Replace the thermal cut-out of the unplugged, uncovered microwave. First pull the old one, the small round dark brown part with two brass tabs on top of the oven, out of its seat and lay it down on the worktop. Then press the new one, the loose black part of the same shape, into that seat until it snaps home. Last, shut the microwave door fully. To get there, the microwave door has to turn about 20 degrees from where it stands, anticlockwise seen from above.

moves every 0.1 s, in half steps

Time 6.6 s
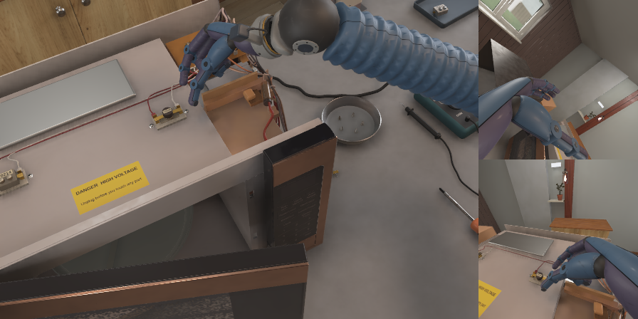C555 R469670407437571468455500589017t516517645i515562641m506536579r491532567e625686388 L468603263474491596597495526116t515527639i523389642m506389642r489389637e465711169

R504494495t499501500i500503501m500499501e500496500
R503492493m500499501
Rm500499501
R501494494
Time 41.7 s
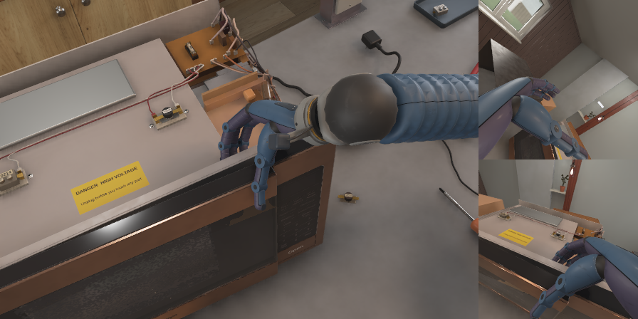C555 R489674368452585477455500589079t515475637i523570643m506569642r490569637e635680389 L468603263474491596597495526116t515527639i523389642m506389642r489389637e466711170

Ri500494500m500495500r500495500
Ri500499500m500495500r500495500
R498498501m500495500r500495500
Ri500500499m500495500r500495500
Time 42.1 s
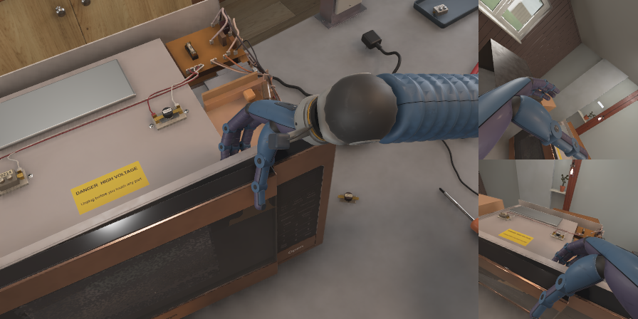C555 R489674368452585477455500589076t515475637i523568643m506562642r490562637e634680389 L468603263474491596597495526116t515527639i523389642m506389642r489389637e466711170

Rm500495500r500495500
Rm500495500r500495500
Rm500495500r500495500
Rm500495500r500495500
R498498501t500518508i499496499m500498499r500500499
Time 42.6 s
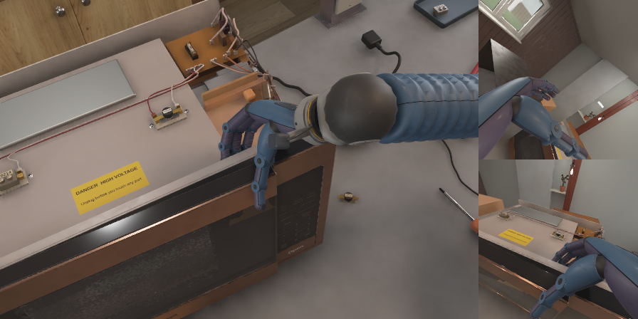C555 R489674368452585477455500589072t515475637i523568642m506556643r490556638e634680389 L468603263474491596597495526116t515527639i523389642m506389642r489389637e466711170

Rt501535510i499488497m500495497r500501500
Rt501548509i498482494m500491495r500500499
Rt501547506i498480493m500489494r500495498
Rt501540505i498479492m499488494
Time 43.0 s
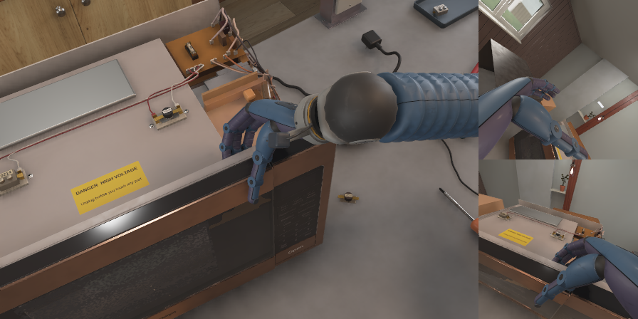C555 R489674368453585476455500589051t514494644i523566642m507556642r490556637e634680389 L468603263474491596597495526116t515527639i523389642m506389642r489389637e466711169

hold
Rr500497499
Rr500498499
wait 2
R501498497t500515503i499490497m500495498r500499500
Rt500499500i500499500m500499500r500499500
